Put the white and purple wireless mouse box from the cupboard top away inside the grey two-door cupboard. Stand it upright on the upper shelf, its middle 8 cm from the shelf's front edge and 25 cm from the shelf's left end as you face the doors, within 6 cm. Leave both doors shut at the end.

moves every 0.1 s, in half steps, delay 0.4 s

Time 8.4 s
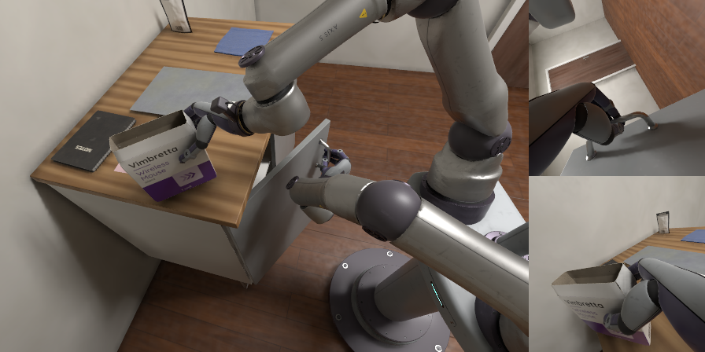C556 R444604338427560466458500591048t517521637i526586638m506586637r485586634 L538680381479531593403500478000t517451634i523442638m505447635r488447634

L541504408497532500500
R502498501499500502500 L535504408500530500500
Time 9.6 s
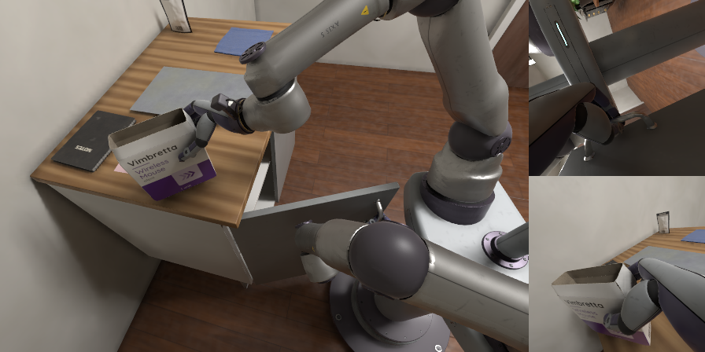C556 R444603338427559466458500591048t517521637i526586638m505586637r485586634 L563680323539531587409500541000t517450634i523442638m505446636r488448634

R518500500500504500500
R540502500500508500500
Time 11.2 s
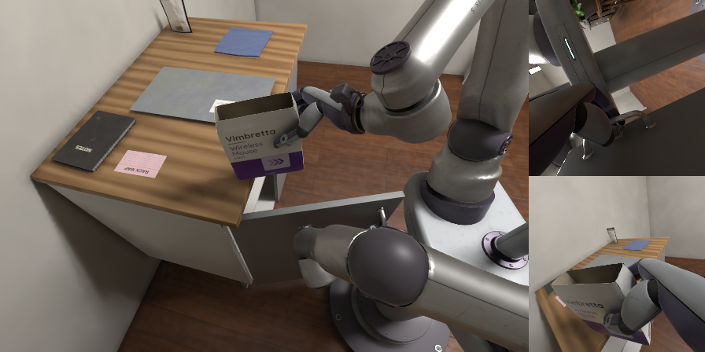C556 R498599340424565494493501600048t517521637i526586638m506586637r485587634 L563680319543531585411500545000t517455635i523440639m506444638r488448634

R546594514498520487500 Lt501491496i499511496m500503498
R541596517496518489500 Lt500499499i500506498m500501499
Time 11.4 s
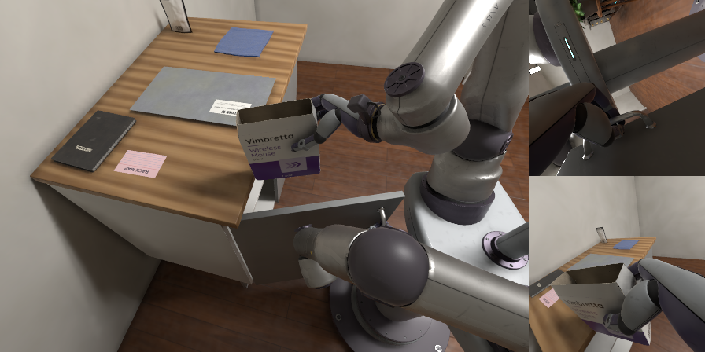C556 R507606341427568500501501600048t517521637i526586638m505586637r485587634 L563680319543531585411500545000t517453634i523441638m506444637r488448634

R534596522498516490500 L498500499t499506502i500501500m500499501
R527594527498514490500 Lt499506501
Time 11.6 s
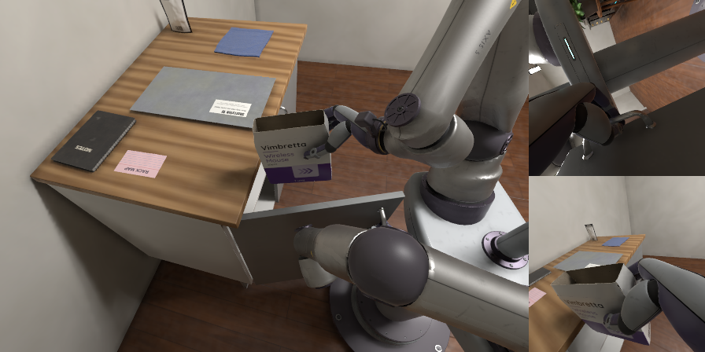C556 R514614343429571505508501600048t517521637i526586638m505586637r485587634 L563680319543531585411500545000t516449633i523441638m506445637r488448634

R520596528497512492500
R512594535498512493500 Lt500497498i500506498m500501499
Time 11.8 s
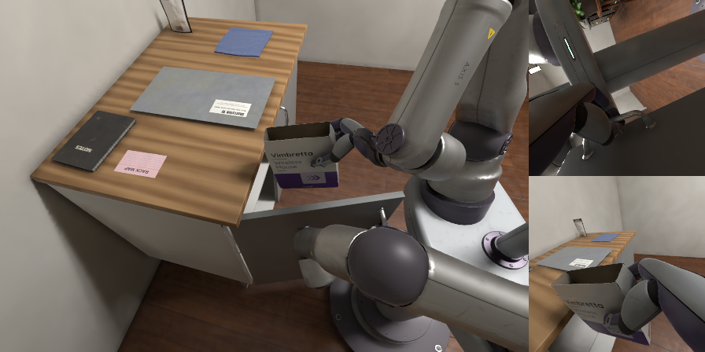C556 R519625345433574509516502599048t517521637i526586638m505586637r485587634 L563680319543531585411500545000t516450633i523441638m506444637r488448634

R503592545498510493500 Lt502483494i499513495m500505497
R491584553 Lt504472487i498520491m500509495
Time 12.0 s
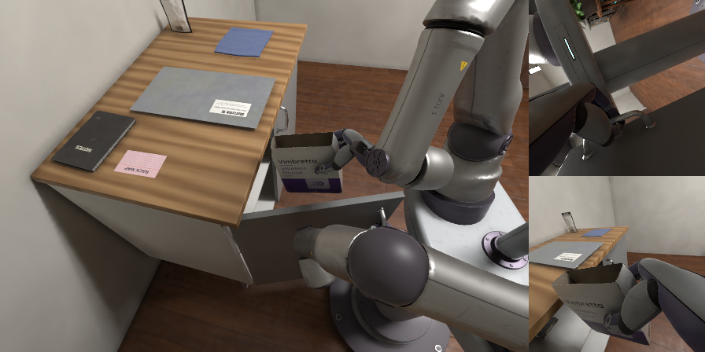C556 R523636348436576513521502598048t517521637i526586638m505586637r485587634 L563680319542531585411500545000t516453634i523440639m506444638r488448634

R477576562498500496500 Lt503478490i499518492m500508496
R466564569498498499500 Lt502488494i499513494m500505497
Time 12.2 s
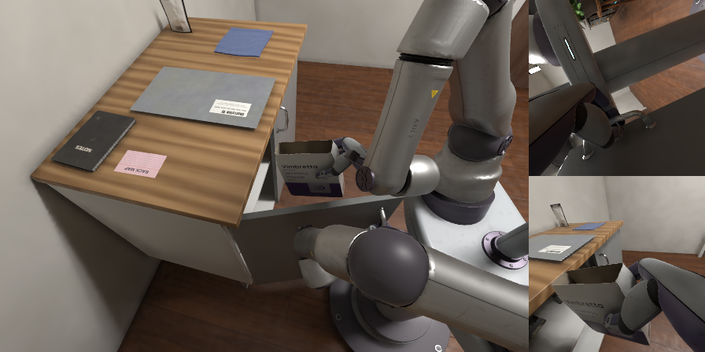C556 R524646351438577515526502597048t517521637i526586638m505586637r485587634 L563680319542531585411500545000t516456634i523440639m506443638r488448634

R452554575500494503500 Lt503479489i499519491m500508495
R442542572503490505500 Lt504478489
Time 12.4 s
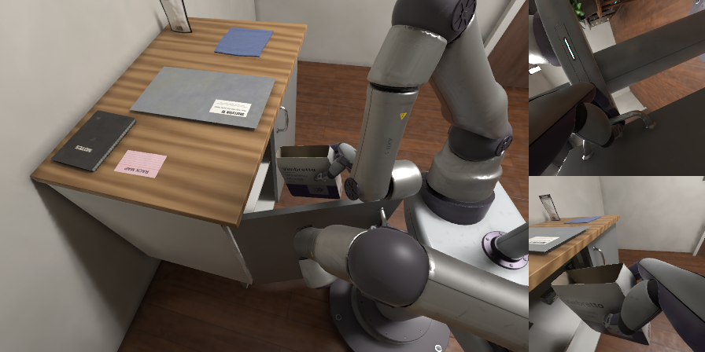C556 R524656357441579516529503596048t517521637i526586638m505586637r485587634 L564680319543531585411500545000t516450633i523442638m505444637r488448634

R438536568503488508500
R438530558502488510500 Lt504478489
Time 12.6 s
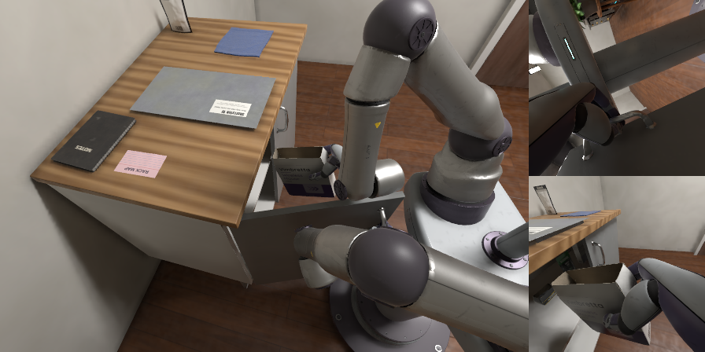C556 R521665363442580515529503596048t517521637i526586638m505586637r485587634 L564680319542531585411500545000t516449633i523442638m506444637r488448634

R446524543503488508500 Li498520491
R461514527505490507500
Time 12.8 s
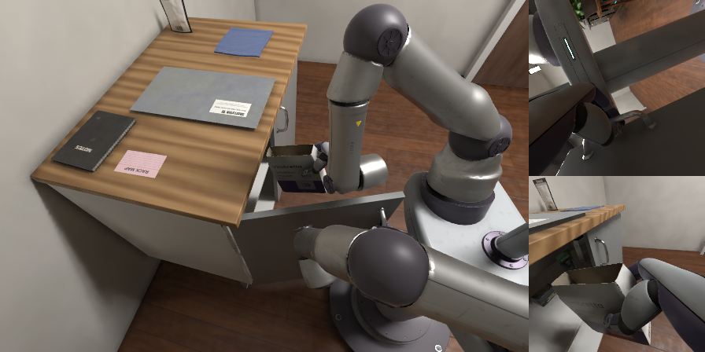C556 R516671371440579513526503597048t517521637i526586638m506586637r485587634 L564680319542531585411500545000t516449633i523442638m506444637r488448634

R479504511 Lt504478489m500509495
hold
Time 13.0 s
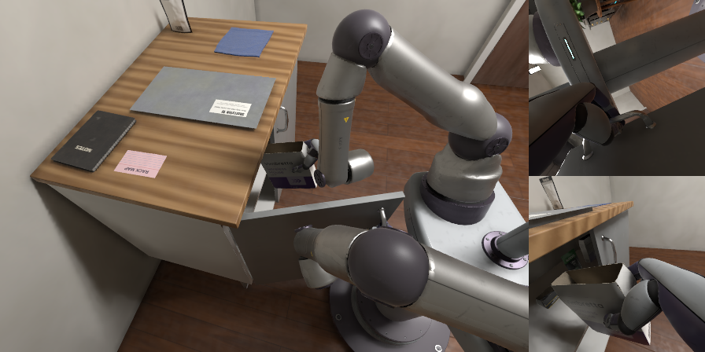C556 R509675378437577511521504598048t517521637i526586638m506586637r485587634 L563680319542531585411500545000t516448633i523442638m506444637r488448634

hold
hold
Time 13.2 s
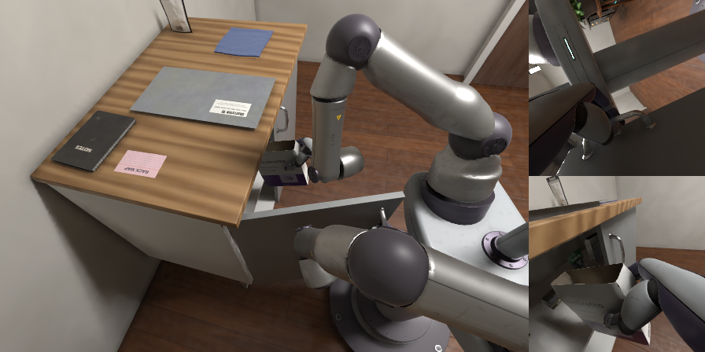C556 R503678382435576509517503599048t517521637i526586638m506586637r485587634 L563680319542531585411500545000t516448633i523441638m505444637r488448634

hold
hold
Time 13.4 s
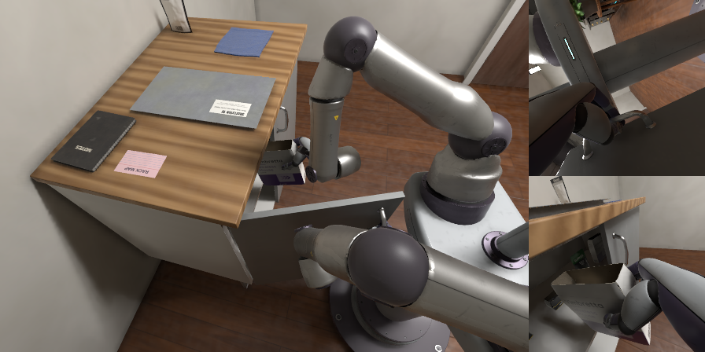C556 R502678383434575508516503599048t517521637i526586638m505586637r485587634 L563680319542531585411500545000t516448633i523441638m505444637r488448634

hold
R497498500
Rt504532490i499480496r499497500
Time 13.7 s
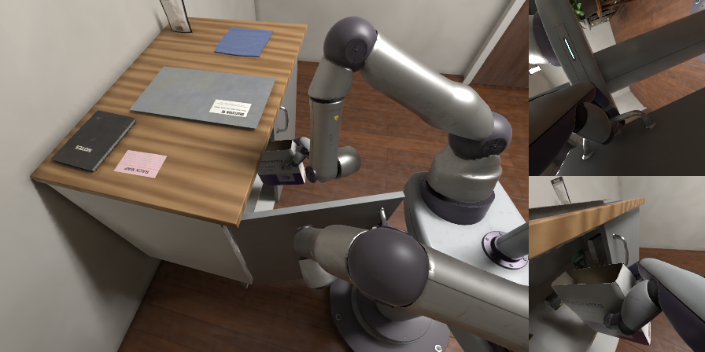C556 R502678383434575509516502599048t517521637i526586638m505586637r485587634 L563680319543531585411500545000t516448633i523441638m505444637r488448634

R500498500
hold
hold
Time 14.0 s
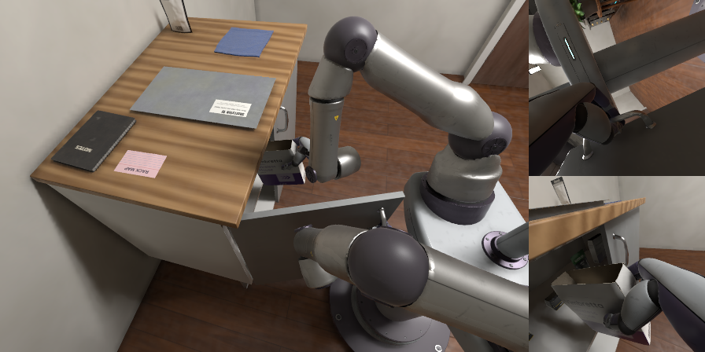C556 R502678383434575509516502599048t517521637i526586638m506586637r485587634 L563680319543531585411500545000t516448633i523441638m505444637r488448634

R488506505499496504500i499480496r499496499
R472518510501494508500
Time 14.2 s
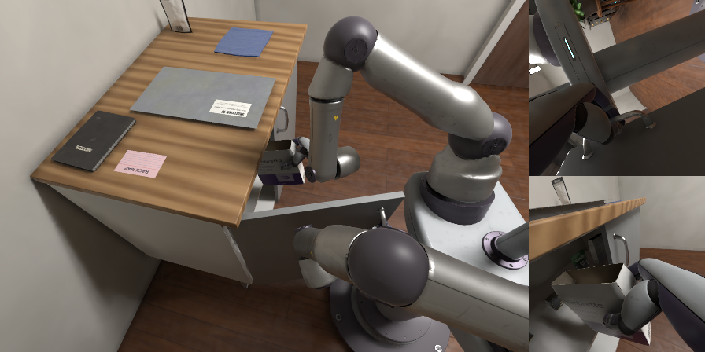C556 R501678383434575509516502599048t517522637i526586638m506586637r485587634 L563680319543531585411500545000t516448633i523441638m505444637r488448634

R455536511502490513500i499480496r499497500
R442548508504486517500
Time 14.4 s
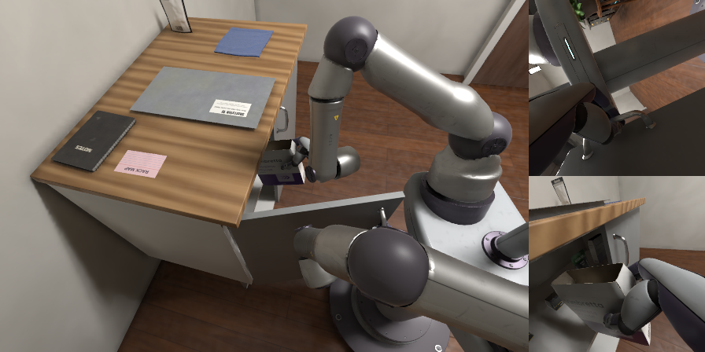C556 R501678383434575509516502599048t517522636i526586638m505586637r485587634 L563680319543531585411500545000t516448633i523441638m505444637r488448634

R432556501504486520500
R426560496504488520500
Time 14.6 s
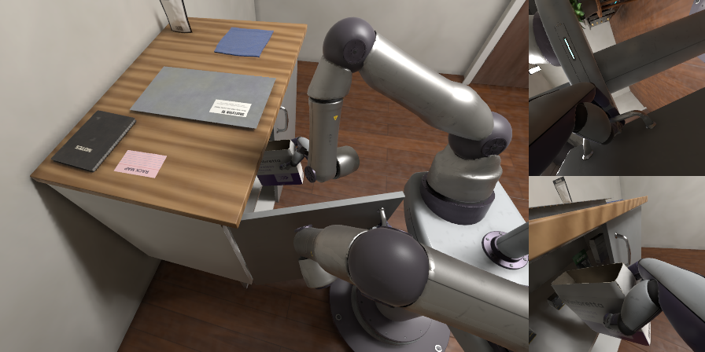C556 R499679384433573507514503599048t517522636i526586638m506586637r485586634 L563680319543531585411500545000t516448633i523441638m505444637r488448634

R420556497503490518500i499480496r499496499
R419544501502490515500i499480496r499496499
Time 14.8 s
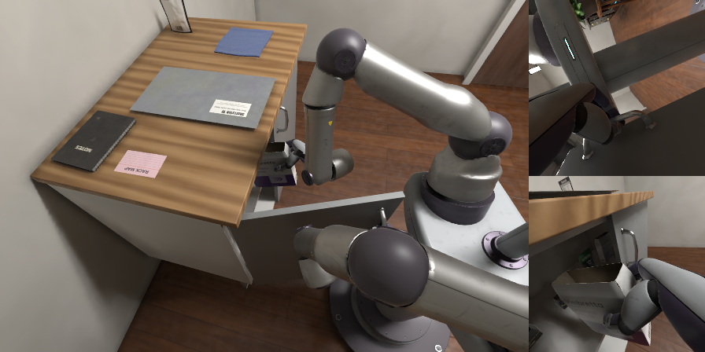C556 R494683385429570505509503600048t517522636i526586638m505586637r485587634 L563680319543531585411500545000t516448633i523441638m505444637r488448634

R427532507502494510500i499480496r499497500
R440518511500496506500
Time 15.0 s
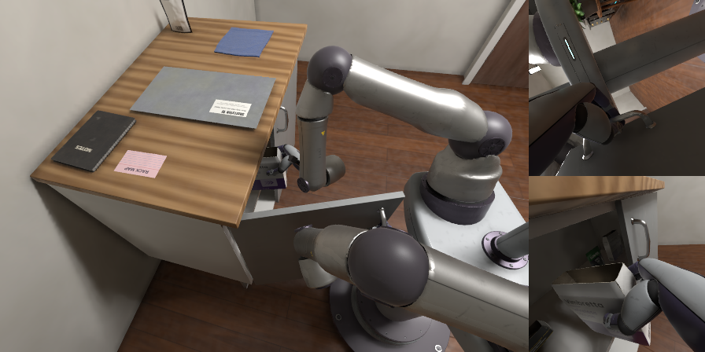C556 R486690384424565502504502600048t517522636i526586638m505586637r485587634 L563680319542531585411500545000t516448633i523441638m506444637r488448634

R450514512
R457516513500498503500i499480496r499496499
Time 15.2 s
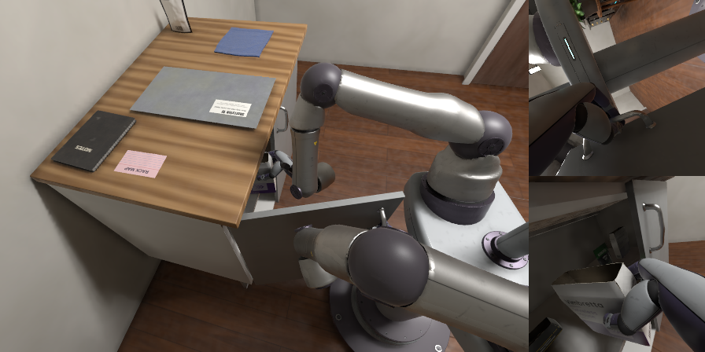C556 R479694384421561500501501600048t517522636i526586638m505586637r485586634 L563680319542531585411500545000t516448633i523441638m505444637r488448634

R472522507i499480496r499496499
R489528504i499480496r499497500
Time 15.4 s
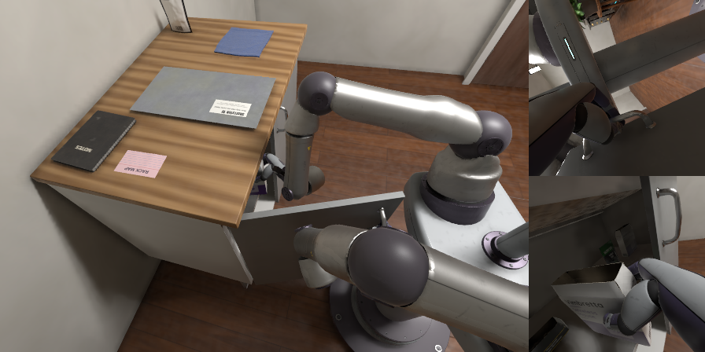C556 R469698385418558498498500600048t517522636i526586638m506586637r485586634 L563680319542531585411500545000t516448633i523441638m505444637r488448634

R496524502i499480496r499497500
R499518502t502524494i499485497m500492498r499498500
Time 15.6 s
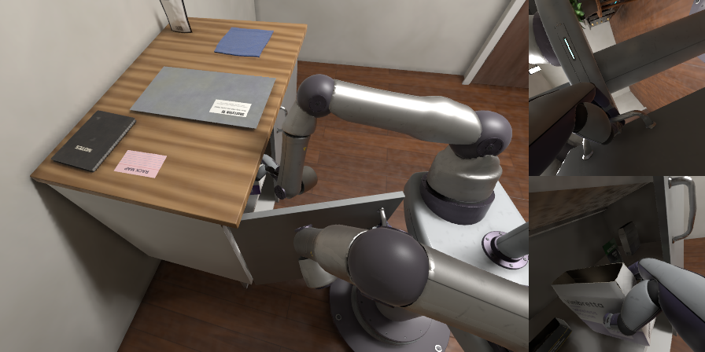C556 R464700386418557498497501600048t517522636i526586638m506586637r485586634 L563680319543531585411500545000t516448633i523441638m506444637r488448634

R500510500t501508499i500495500m500497500r500499500
Rt499500500i500501500m500501500r500501500
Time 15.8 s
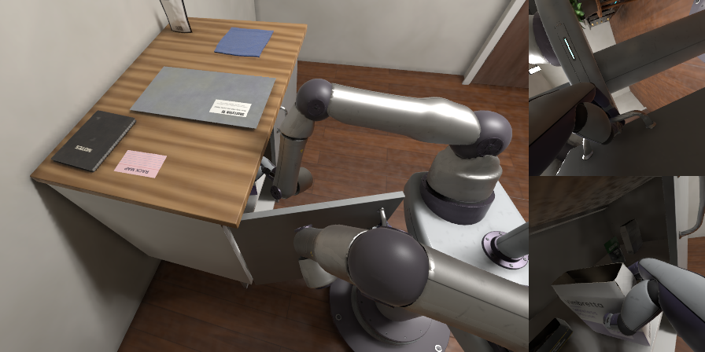C556 R461703387418557497497500600048t517522636i526586638m506586637r485586634 L563680319543531585411500545000t516448633i523441638m505444637r488448634

R501508498t499499500i500502500m500502500
Rt499499500i500502500m500502500r500502500
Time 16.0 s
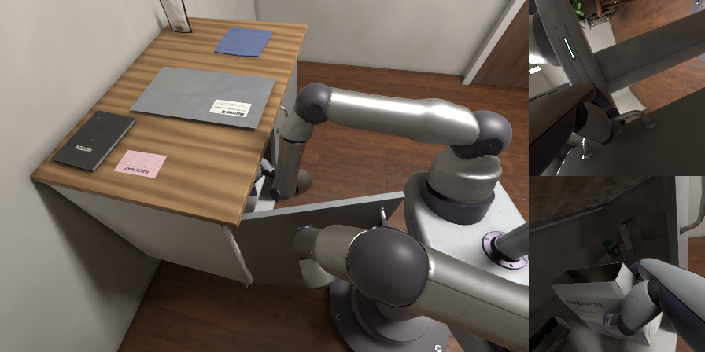C556 R461705387417556497497500600048t517521636i526586638m506586637r485586634 L563680319543531585411500545000t516448633i523441638m506444637r488448634

Rt499499500i500502500m500502500r500503500
Rt499494500i500505500m500505500r499506500
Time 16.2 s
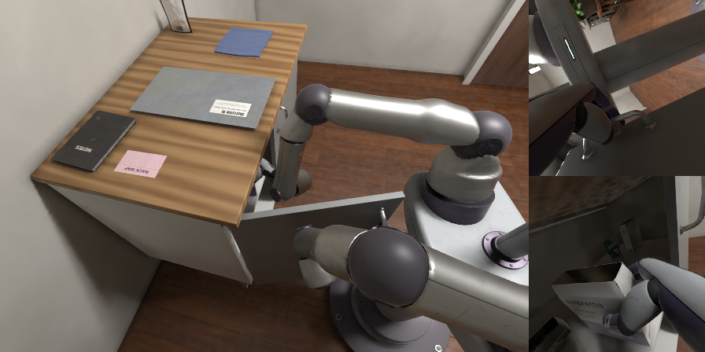C556 R461705387417556497497500600049t518520636i526586638m505586637r485586634 L563680319543531585411500545000t516448633i523441638m506444637r488448634

Rt499487500i501510500m500511500r499510500
Ri501508500m500509500
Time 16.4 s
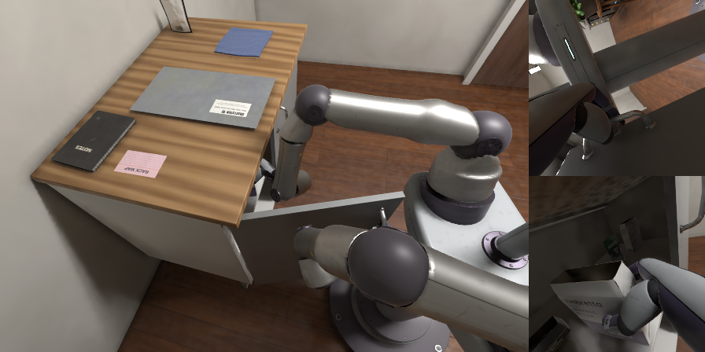C556 R461706387417556497497500600053t518519637i526588638m506588637r485588634 L563680319543531585411500545000t516448633i523441638m506444637r488448634

Rt500494500i500503500m500504500r500503500
R503500500t500497500r500501500
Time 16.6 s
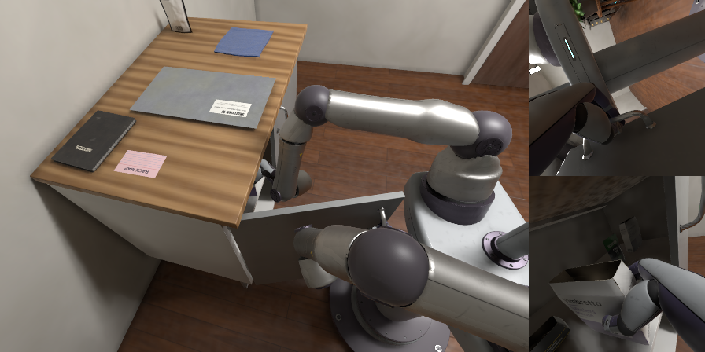C556 R461706387417556497497500600055t517518637i526589638m505589637r485590634 L563680319543531585411500545000t516448633i523441638m506444637r488448634

R513496501t500495500i500504500m500503500r500504500
R526492501
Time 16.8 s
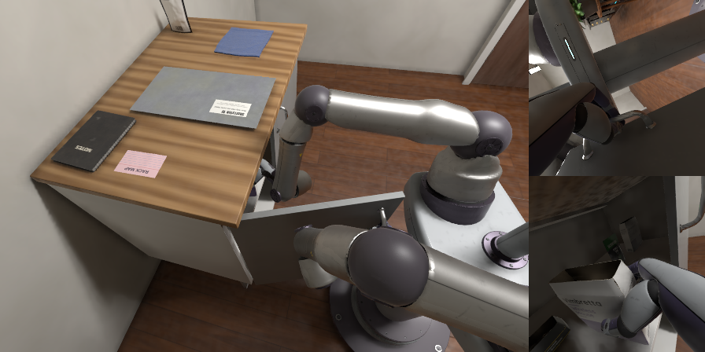C556 R461706387417556497497500600071t517509637i527596638m505597638r484596634 L563680319543531585411500545000t516448633i523441638m505444637r488448634

R541488502
R554484502
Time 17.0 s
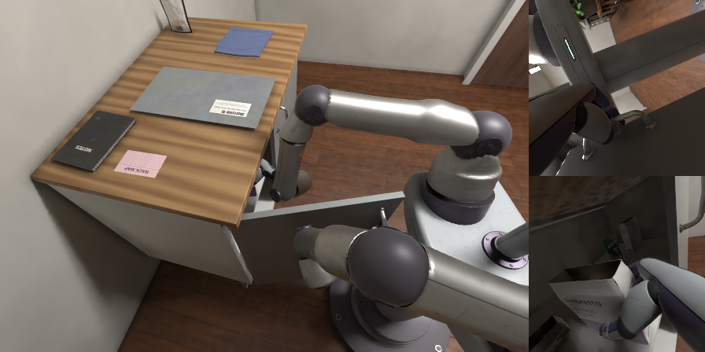C556 R461706387417556497497500600076t516506637i527598638m506599638r484598634 L563680319543531585411500545000t516448633i523441638m505444637r488448634

R562482502
R561484500
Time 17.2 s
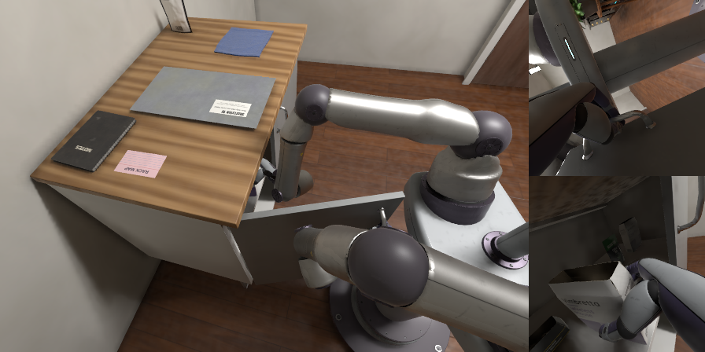C556 R463706387417556497497500600080t516503637i527600638m505600638r484600634 L563680319543531585411500545000t516448633i523441638m506444637r488448634

R550486501
R534490501
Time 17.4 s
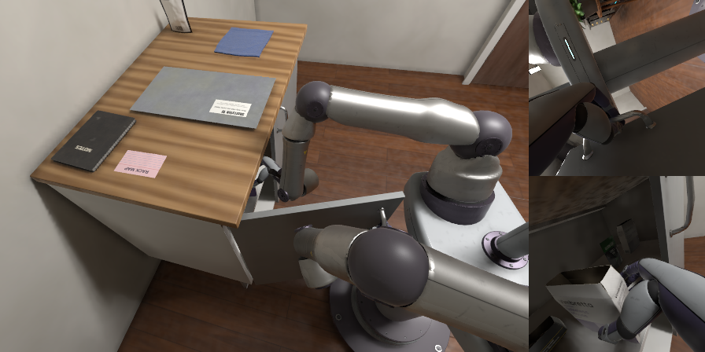C556 R468704387417556497497500600083t516502637i527601638m506601638r484602634 L563680319543531585411500545000t516448633i523441638m506444637r488448634

R518496500
hold
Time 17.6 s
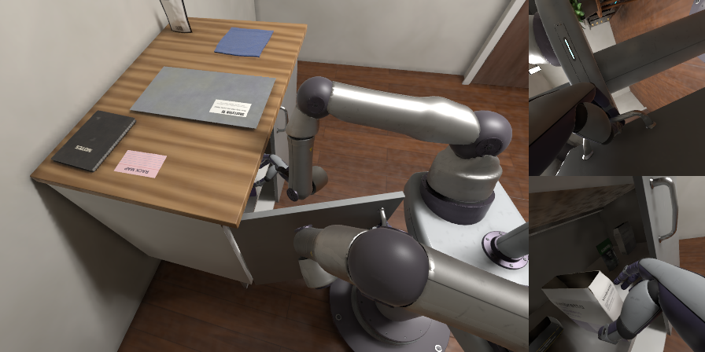C556 R475702387418557497497500600084t516502637i527601638m506601638r484602634 L563680319543531585411500545000t516448633i523441638m506444637r488448634

hold
hold
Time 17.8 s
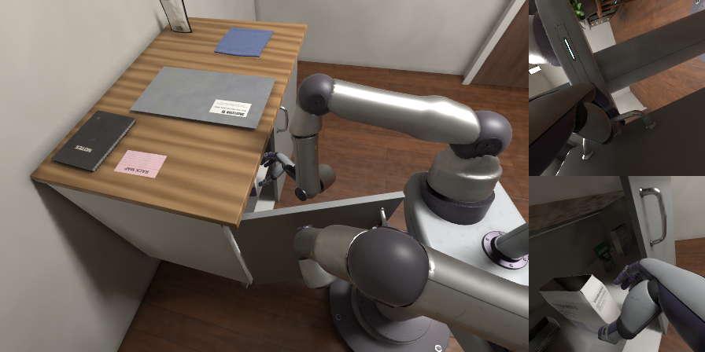C556 R480701387417556497497500600084t516502637i527602638m505601638r484602634 L563680319543531585411500545000t516448633i523441638m505444637r488448634

hold
hold
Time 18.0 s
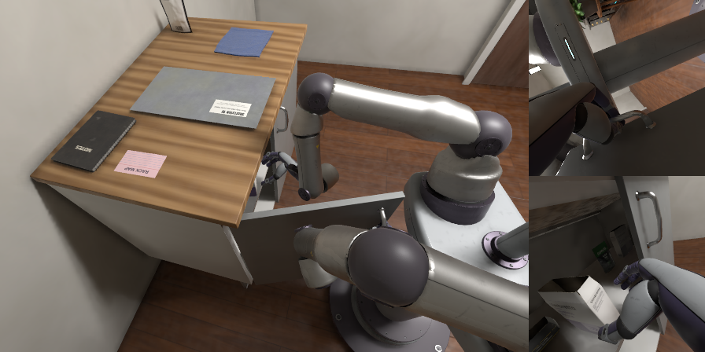C556 R481700388417556497497500600084t516502637i527601638m505601638r484602634 L563680319543531585411500545000t516448633i523441638m506444637r488448634

hold
R500502500
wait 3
R514490502500500497500
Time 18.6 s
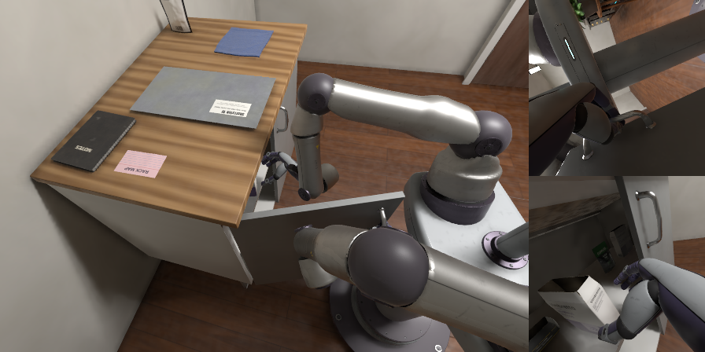C556 R481700387417556497497500600084t516502637i527601638m505601638r484602634 L563680319543531585411500545000t516448633i523441638m505444637r488448634

R530476500498500493500
R544454499496498486500
R551438500496498480500
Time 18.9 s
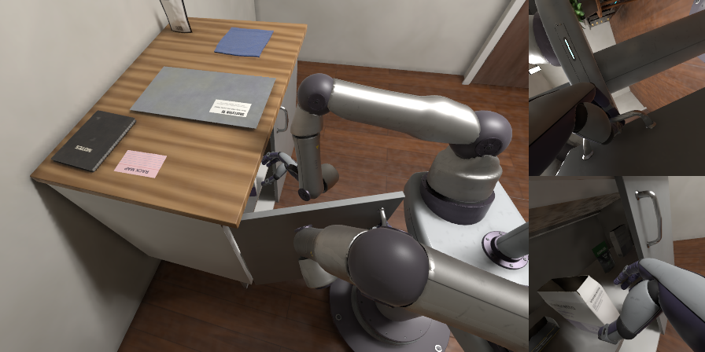C556 R481701388417556497497500600084t516502637i527601638m505601638r484602634 L563680319543531585411500545000t516448633i523441638m505444637r488448634

R552420501497498476500
R551414502496500475500 L499500504
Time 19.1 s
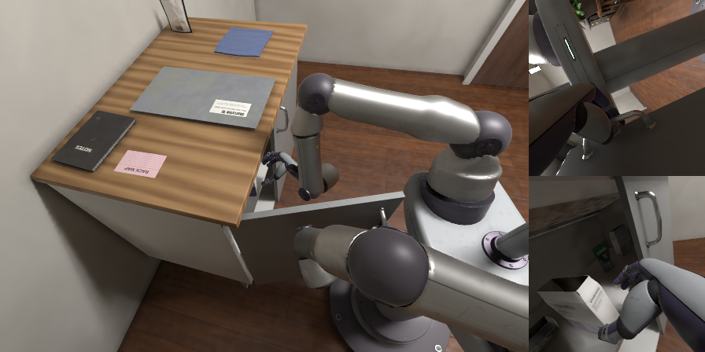C556 R482700388418557497497500600084t516502637i527601638m505601638r484602634 L563680319543531585411500545000t516448633i523441638m506444637r488448634

R547410507497502476500 L498500520500494500500
R543404511499502477500 L496500541500488500500
